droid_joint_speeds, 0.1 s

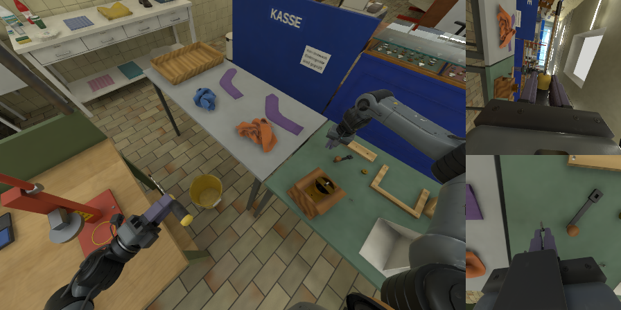R joints 73 78 -83 70 -76 -4 138, 428 -659 74, 6 -9 -99, -83 -56 0, 8. L joints 41 73 -77 133 16 13 -32, 407 84 267, 42 -90 9, -3 8 100, 27. Torso joints 413. Base. Camera 222 -29 711, 48 -22 -85, -42 -91 0

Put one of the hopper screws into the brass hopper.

[0.53, 0.00, -0.74, 0.04, 0.16, 0.16, 0.09, 1.00, -0.01, -0.01, -0.01, -0.01, 0.01, 0.01, -0.01, 1.00, 0.024, 0.000, 0.000, 0.00]
